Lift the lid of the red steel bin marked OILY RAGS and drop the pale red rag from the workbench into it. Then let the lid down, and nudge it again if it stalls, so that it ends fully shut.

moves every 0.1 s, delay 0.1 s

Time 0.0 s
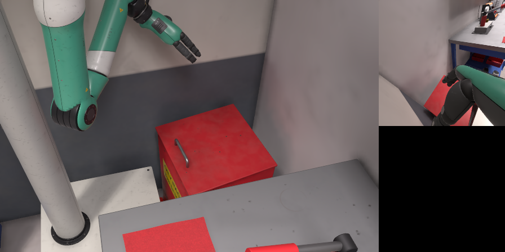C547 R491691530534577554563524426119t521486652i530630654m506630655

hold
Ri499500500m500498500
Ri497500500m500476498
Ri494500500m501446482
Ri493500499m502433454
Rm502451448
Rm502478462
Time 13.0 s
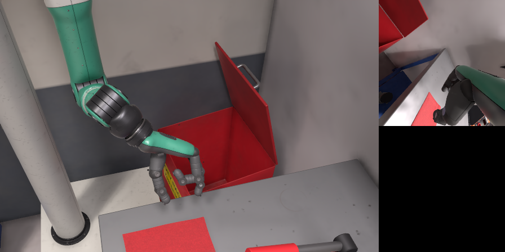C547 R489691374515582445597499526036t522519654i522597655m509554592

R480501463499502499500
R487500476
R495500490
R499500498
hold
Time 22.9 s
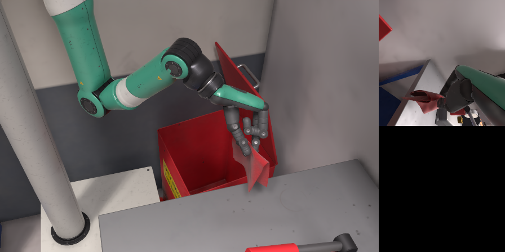C547 R536679406516582445599488511000t520548654i525567656m509556579

R514519548499505497500
R508521548499505497500
R504523547499505497500
R500525545500505497500
R497527545500504498500
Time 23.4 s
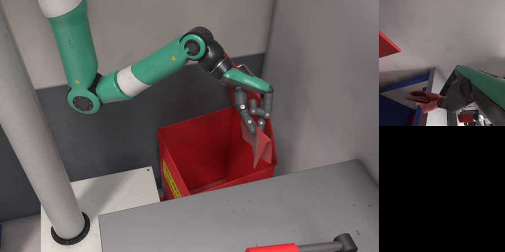C547 R541690433513580442599484499000t520548654i525567656m509556579

R495528544500503498500
R492528543501503497500
R490529542502502497500
R488530541502501497500
R487531539502501497500
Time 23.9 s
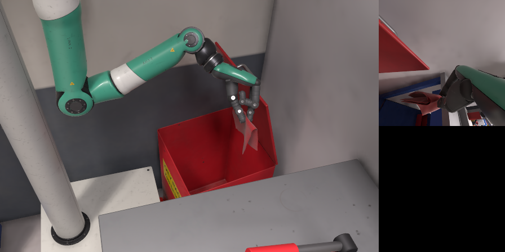C547 R537706457514580441597478493000t520548654i525567656m509556579

R486532538503500497500
R485533537504499497500
R484534536504498496500
R484535535504497495500
R483535534505496495500
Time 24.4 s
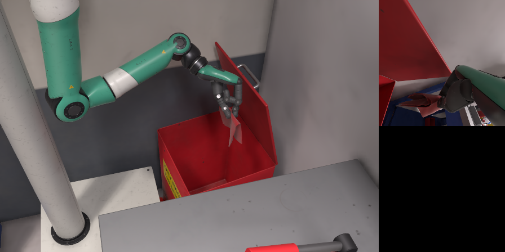C547 R530724478521581445595470493000t520548654i525567656m509556579

R483537532506495495500
R483539530506495494500
R484541527507494493500
R485543524508493493500
R487546520507493494500
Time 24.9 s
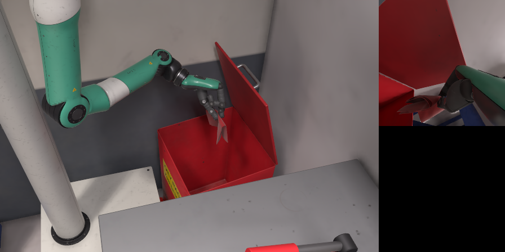C547 R521745496537582456591458499000t520548654i525567656m509556579

R490547515507494494500
R493541509505496496500
R497531504503498498500
R499516502502499499500
R500505499
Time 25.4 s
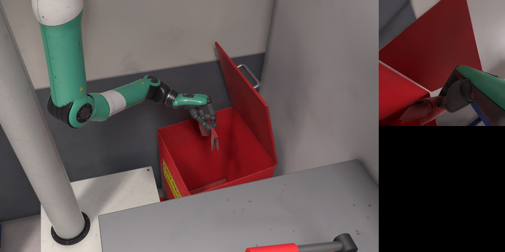C547 R518766503548581466586450503000t520548654i525567656m509556579

R500500499t502517495i503482494
R500500500501500501500t502512496i502486495
Rt502511497i502488496
hold
Ri502490497m500500501
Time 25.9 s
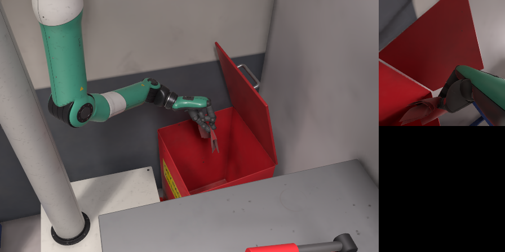C547 R517767503548582467587450502000t520545655i525565655m509556579

hold
hold
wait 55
R500499500t501511497i500493498m500500501
R500498500t501497499i498507501m500499505
Rt501480499i497523501m500500507
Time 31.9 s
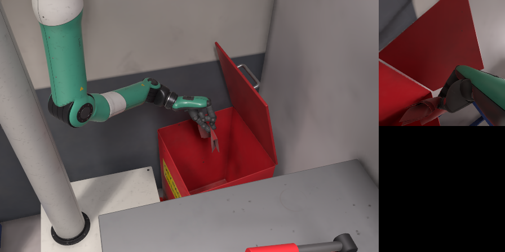C547 R517767503548582467587450502000t520545655i525565655m509556580

R500497500t502479499i496532499m500500507
R500487500500500501500t500476499i497528498m500501508
R500476500501499503500t500486499i499515498m500499506
R501463501501500506500m500499505
R502452501501502508500
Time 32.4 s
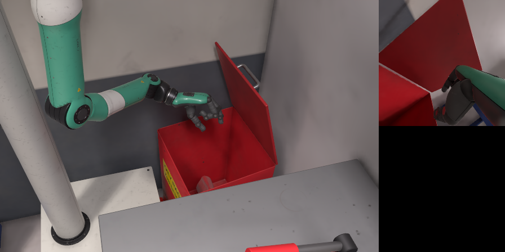C547 R517759503545584468588453502037t521519653i521598655m509555592

R502447502501502509500
R503446501501502510500
R504446499501502510500
R506446497502502511500
R508447494503500511500
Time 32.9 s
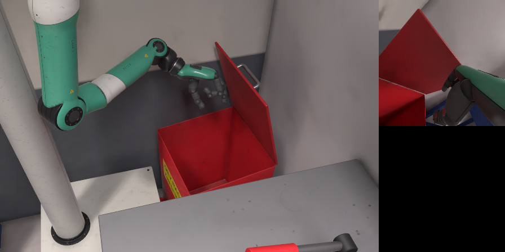C547 R518729503527591470596471498038t521518653i522598655m509554593

R512447492505498512500
R517452488508496512500
R523457487510493512500
R527466486510492512500
R531476487510492511500
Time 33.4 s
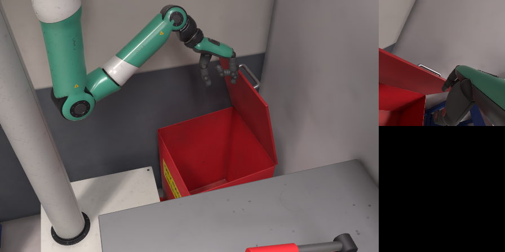C547 R526703498507599486600494504038t521517653i522598655m509554593

R535485489511491511500
R538491490511491511500
R542497491510491512500
R546501492510491512500
R551506494509492512500
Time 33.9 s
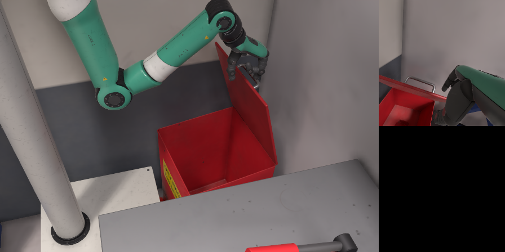C547 R547698493485599506596514523038t521517653i522598655m509554593

R553509495508493511500
R547509496506495509500
R537507496504497506500
R521504499
R507502500
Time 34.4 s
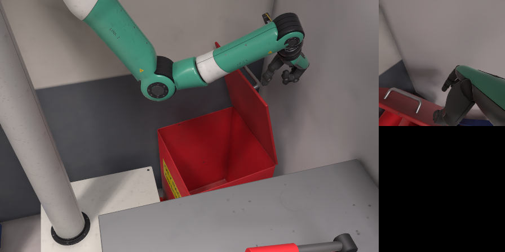C547 R570701490465593515589528536038t521517653i522598655m509554593

hold
hold
hold
R499500501500500500500
R500508501
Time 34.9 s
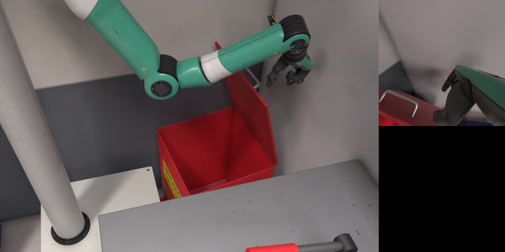C547 R571702490467593515590527535038t521517653i522598655m509554593

R502521501
R498529499
R488529495
R476524490501500497500
R463519485502500493500
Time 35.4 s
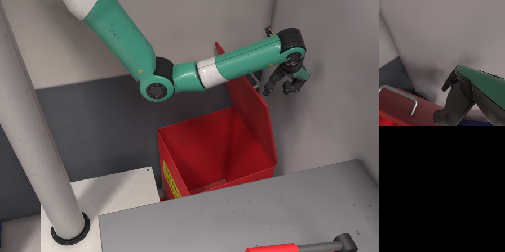C547 R567714489467593515590526536038t521517653i522598655m509554593

R455517482503500491500t500499500
R452519481504500490500
R453522481505500490500t500498500
R453526482505500490500
R455529483504500490500t500497501
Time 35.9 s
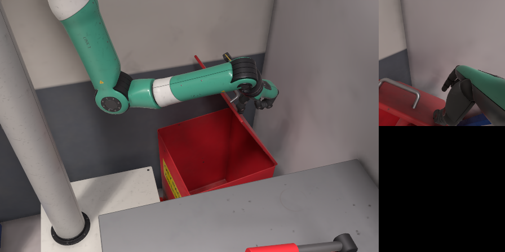C547 R544725479485596522593506537036t522519653i522598655m509554593

R458532483504500490500
R461535484504500490500
R463538485504500489500
R465541486504500489500
R468543488504500490500t500500499
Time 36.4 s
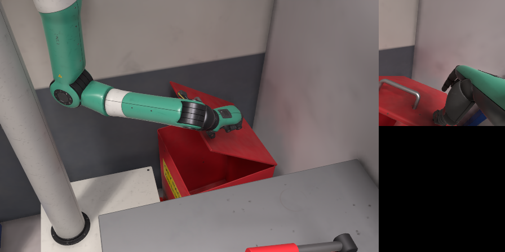C547 R522744471505595530592484536039t521517654i522598655m509554593

R472545489504500490500
R476547490503500490500t500501500
R479549492503500490500t500501500
R482549493503500490500
R487544494503500491500
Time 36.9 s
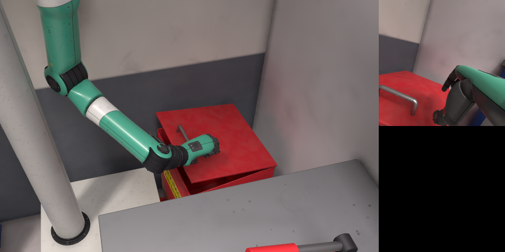C547 R509770466525589538586462534038t522518653i522598655m509554593

R492535496502499493500
R494527498501499495500
R496522499501500497500
R498515499500500498500
R499506500
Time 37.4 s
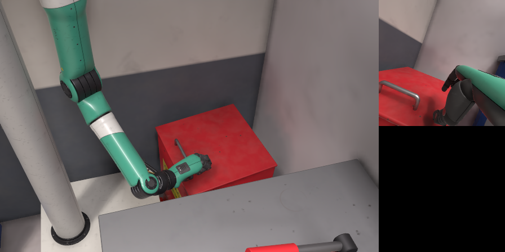C547 R506786464536583542581450531037t522518653i522598655m509554593

hold
Rt499497500
hold
R500494500t499490500i500505500
R500481500t499482500i500511500
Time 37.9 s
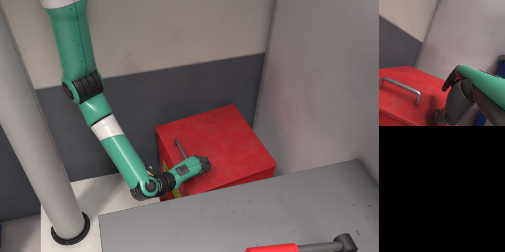C547 R506786464535584542580450532036t522519653i522598655m509554593

R498468500t500482500i500516500
R497460499t501484500i500517500
R496457498t501489501i500512501
R495457498501500500500t500487499i500515498
R494462499t500490499
